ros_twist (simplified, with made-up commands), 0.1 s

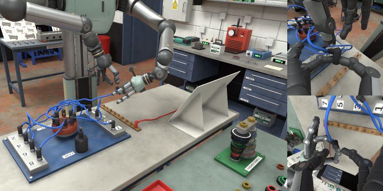R 446 -30 227, 29 38 -88, -89 -23 -39, 28, tips 0 -24 145, 23 103 129, 0 22 147, -23 102 129. L 462 -10 176, -52 -71 -48, -80 59 -1, 9, tips 0 17 129, 23 -77 145, 0 -10 132, -23 -89 140. Base. Camera 1455 -568 672, -74 53 -41, 56 82 6

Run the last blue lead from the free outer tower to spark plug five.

right_twist: {linear: {x: -0.008, y: 0.002, z: -0.009}, angular: {x: 0.00, y: 0.00, z: 0.00}}
right_gripper: {position: 0.028}
right_thumb: {thumb_x: 0.000, thumb_y: 0.000, thumb_z: 0.000}
right_index: {index_x: 0.000, index_y: 0.000, index_z: 0.000}
right_middle: {middle_x: 0.000, middle_y: 0.000, middle_z: 0.000}
right_ring: {ring_x: 0.000, ring_y: 0.000, ring_z: 0.000}
left_twist: {linear: {x: 0.000, y: 0.000, z: 0.000}, angular: {x: 0.00, y: 0.00, z: 0.00}}
left_gripper: {position: 0.000}
left_thumb: {thumb_x: 0.000, thumb_y: 0.000, thumb_z: 0.000}
left_index: {index_x: 0.000, index_y: 0.000, index_z: 0.000}
left_middle: {middle_x: 0.000, middle_y: 0.000, middle_z: 0.000}
left_ring: {ring_x: 0.000, ring_y: 0.000, ring_z: 0.000}
cmd_vel: {linear: {x: 0.000, y: 0.000}, angular: {z: 0.00}}
